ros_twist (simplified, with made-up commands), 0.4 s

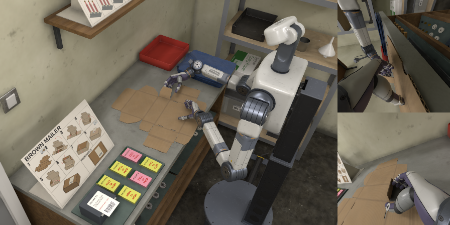R 620 -132 49, -11 89 -44, 99 6 -13, 56, tips 15 12 125, 21 83 125, 4 84 125, -12 85 122, -28 87 109. L 475 -28 14, 85 2 -53, -6 100 -5, 90, tips 13 6 124, 20 -100 125, 4 -99 126, -12 -100 122, -28 -100 105. Base. Camera -47 1266 1346, 31 -65 -69, -88 -48 5

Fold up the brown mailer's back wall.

right_twist: {linear: {x: 0.020, y: 0.015, z: -0.001}, angular: {x: 0.01, y: 0.68, z: -0.77}}
right_gripper: {position: 0.050}
right_thumb: {thumb_x: -0.002, thumb_y: -0.017, thumb_z: 0.000}
right_index: {index_x: 0.000, index_y: 0.002, index_z: 0.000}
right_middle: {middle_x: 0.000, middle_y: -0.006, middle_z: 0.001}
right_ring: {ring_x: 0.000, ring_y: -0.011, ring_z: 0.000}
right_little: {little_x: 0.001, little_y: -0.012, little_z: 0.000}
left_twist: {linear: {x: 0.000, y: 0.000, z: 0.000}, angular: {x: 0.00, y: 0.00, z: 0.00}}
left_gripper: {position: 0.075}
left_thumb: {thumb_x: 0.000, thumb_y: 0.000, thumb_z: 0.000}
left_index: {index_x: 0.000, index_y: 0.000, index_z: 0.000}
left_middle: {middle_x: 0.000, middle_y: 0.000, middle_z: 0.000}
left_ring: {ring_x: 0.000, ring_y: 0.000, ring_z: 0.000}
left_little: {little_x: 0.000, little_y: 0.000, little_z: 0.000}
cmd_vel: {linear: {x: 0.000, y: 0.000}, angular: {z: 0.000}}
